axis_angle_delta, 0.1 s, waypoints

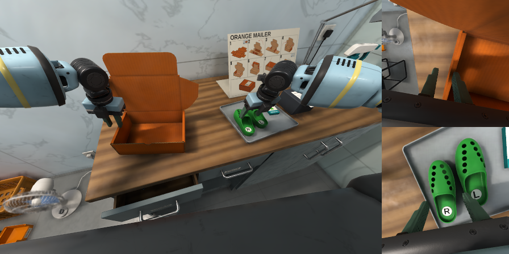R 547 -332 81, 21 1 -98, 6 -100 0, 69. L 555 246 98, 2 12 -99, -11 -99 -12, 29. Base. Head -8 50. Camera 175 -11 482, 64 -9 -76, -14 -99 0

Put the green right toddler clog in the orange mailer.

right position: 1.4 0.5 -1.1; rotation: -0.38 0.63 -0.68 0.8
left position: 0.0 0.1 0.1; rotation: 0.88 0.47 0.10 0.6; gripper: 3.0
base: 0.0 0.0 0.0
head: 0.2 0.0
